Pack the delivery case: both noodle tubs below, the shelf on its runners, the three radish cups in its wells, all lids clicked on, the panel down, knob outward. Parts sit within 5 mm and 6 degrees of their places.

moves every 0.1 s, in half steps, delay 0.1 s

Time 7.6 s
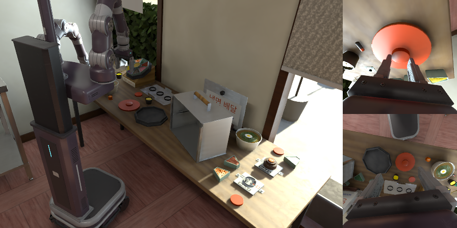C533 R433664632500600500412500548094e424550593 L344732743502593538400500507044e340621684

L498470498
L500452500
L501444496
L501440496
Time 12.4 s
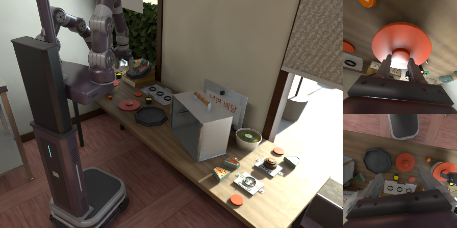C533 R433664630500600501412500548094e424549594 L392717705520592534414500551045e362606655

L497516495
L496496497498498502510
L498492498502498498507
Re502498500 L501494496509500494500e480516464
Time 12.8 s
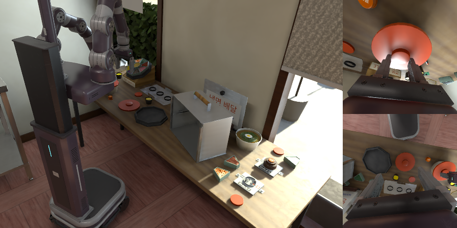C533 R433665632500600500412500548094e424550594 L392718705519592533414500550055e362606654

L500498490516500489500
L495500493520500489500
L494500499524498490500
L496500499527498486500
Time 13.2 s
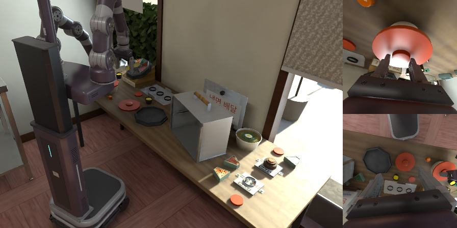C533 R433664631500600500412500548094e424549593 L391718704526587543414501550051e358609647

L498498498531500483500
L499496494532502481500
L497494493529500483500
L499496496521500487500
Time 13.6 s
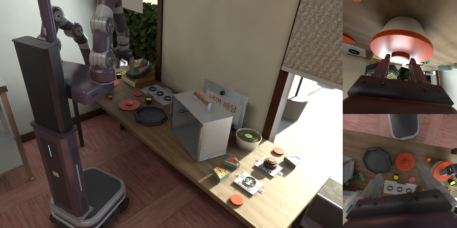C533 R433664632500600500412500548094e424549594 L391717704535572560414500550051e358611647

L500496498514500492460e505512507
L500498500507500495460
Re502500500 L500498498504500499490e506502511
L500500498502500500490
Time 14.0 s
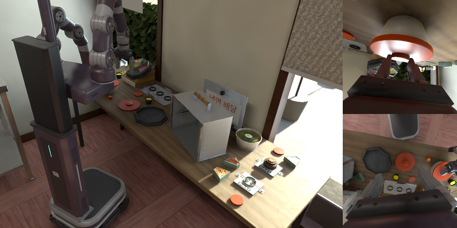C533 R433664632500600500412500548094e424549594 L391717703538565566413500550044e359614648

L498500498500500500490
L498500498
hold
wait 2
Re500500498 L500486498e503486505
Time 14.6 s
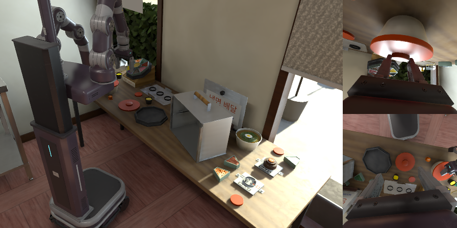C533 R433664632500600500412500548094e424549594 L391717703538565566413500550044e359613649

Re500502498 L500474498e505474507
Re502502498 L502464502e505468507
L500468500e500474502
Re502498502 L500478500e502484502
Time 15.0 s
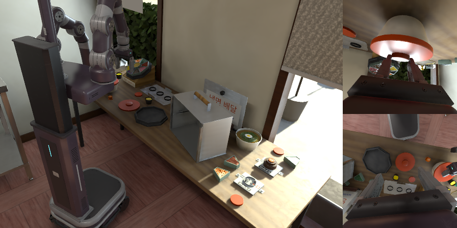C533 R433664632500600500412500548094e424550593 L391713703538565566414500550044e360609650

hold
hold
hold
hold
R500516502504498499500 L498478498
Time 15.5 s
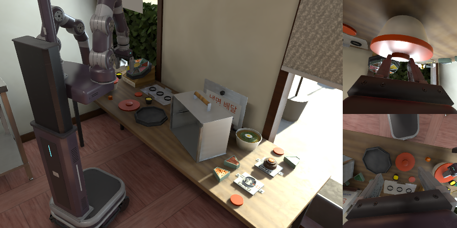C533 R433664632500600500412500548094e424549594 L391711704538565566413500550044e360607650

R500538510506494499495e501508514 L498458498e502464500
R502566521513490498500e511538555 L500452498e500458500
R503588529515486497497 L500460498
R504600533517486495500 L502474502
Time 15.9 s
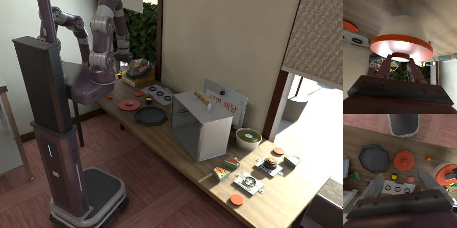C533 R433672634501600505410499545089e425554599 L391705703538565566413500550044e360601650

R504604533519486493496 L500490500
R504602533521484494500
R503602531521484494497
R503602531521486494500
